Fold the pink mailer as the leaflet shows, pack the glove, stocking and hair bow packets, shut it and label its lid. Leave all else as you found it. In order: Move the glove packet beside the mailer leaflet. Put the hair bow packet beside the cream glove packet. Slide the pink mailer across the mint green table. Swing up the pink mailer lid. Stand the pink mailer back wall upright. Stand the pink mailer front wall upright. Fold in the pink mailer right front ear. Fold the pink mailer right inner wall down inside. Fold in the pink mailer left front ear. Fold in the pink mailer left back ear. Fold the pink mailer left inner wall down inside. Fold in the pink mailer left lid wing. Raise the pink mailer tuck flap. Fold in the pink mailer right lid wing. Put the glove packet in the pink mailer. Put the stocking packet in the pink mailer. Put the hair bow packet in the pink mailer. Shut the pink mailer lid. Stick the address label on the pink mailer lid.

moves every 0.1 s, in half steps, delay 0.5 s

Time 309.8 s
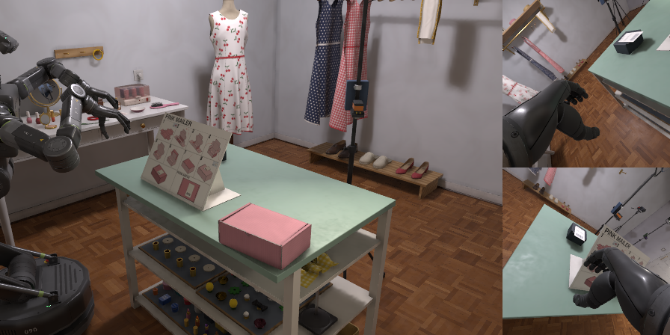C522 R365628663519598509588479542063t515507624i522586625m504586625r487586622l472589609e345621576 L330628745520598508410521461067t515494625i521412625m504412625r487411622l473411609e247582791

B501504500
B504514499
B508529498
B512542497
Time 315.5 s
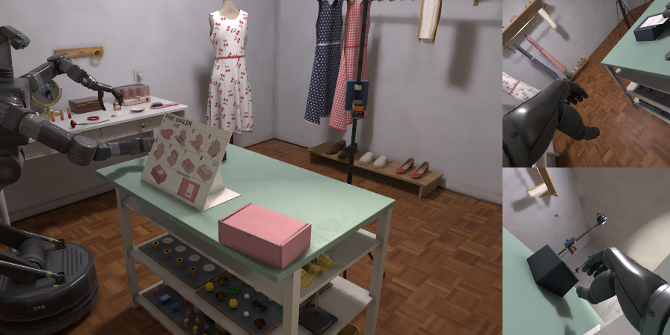C522 R429658705588546491547416526031t515523624i521570626m504570626r487571622l472572609e339638635 L326628778520598508409521463067t515494625i521412625m504412625r487411622l473411609e244582828

hold
hold
hold
hold
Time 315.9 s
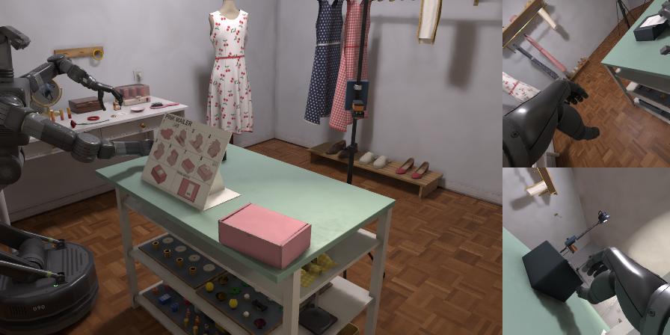C522 R438659705588546491547415525031t515523624i521570626m504570626r487571622l472572609e340637640 L325628778520598508409521463067t515494625i521412625m504412625r487411622l473411609e244582828

R498496500500500498500
hold
R498498500
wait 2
Rt500503500i500496500m500496500r500496500l500497500
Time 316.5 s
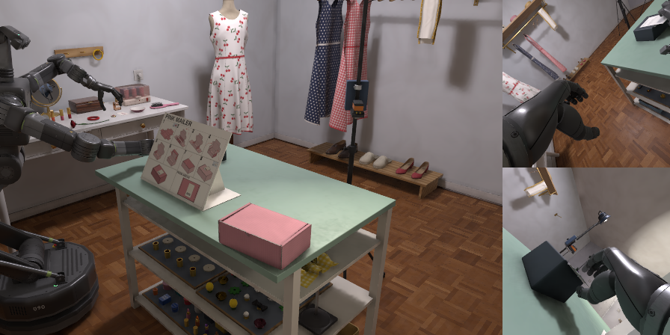C522 R438659705588546491547415525031t515523624i521570626m504570626r487571622l472572609e340636640 L326628778520598508409521463067t515494625i521412625m504412625r487411622l473411609e244582828

Rt500505500i500494500m500494500r500494500l500495500
Rt500505500i500494500m500494500r500494500l500495500
Rt500505500i500494500m500494500r500494500l501494500
Rt500504500i500494500m500494500r500494500l501494500
Rt500504500i500494500m500494500r500494500l500494500
Rt500504500i500494500m500494500r500494499l500494500
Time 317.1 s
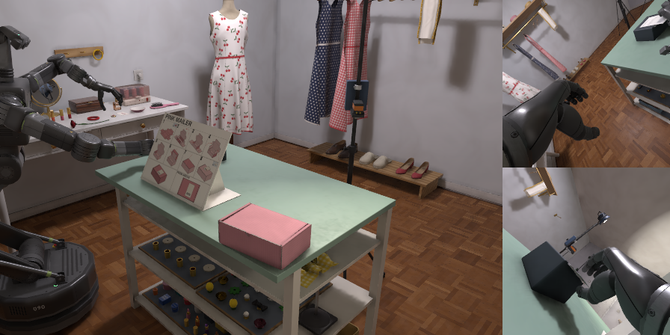C522 R438659705589546491546415525030t515524624i521569626m504569626r487570622l472571609e340636640 L325628778520598508409521463067t515494625i521412625m504412625r487411622l473411609e244582828

Rt500505500i500494499m500494499r500494499l500494500
Rt500505500i500493499m500494499r500494500l500494500
Rt500505500i500497500m500495500r500495500l500495500
Rt500505500i500499500m500497500
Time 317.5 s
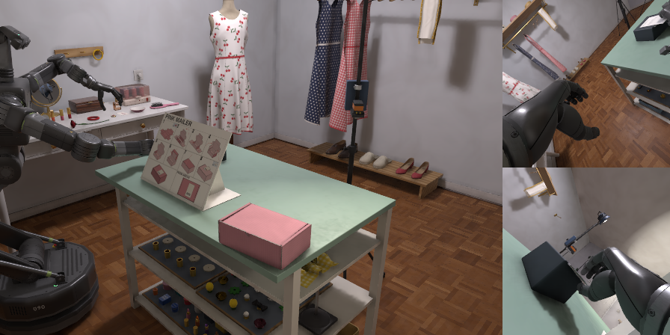C522 R438659705589546491546415525015t515530624i521561626m504561626r487562622l473564610e340636640 L325628778520598508409521463067t515494625i521412625m504412625r487411622l473411609e244582828

Rt500507499i500500499
Rt500505498i500494498m500499499r500495500l500495500
Rt501509496i499491497m500498498
Rt501512495i499488496m500496498
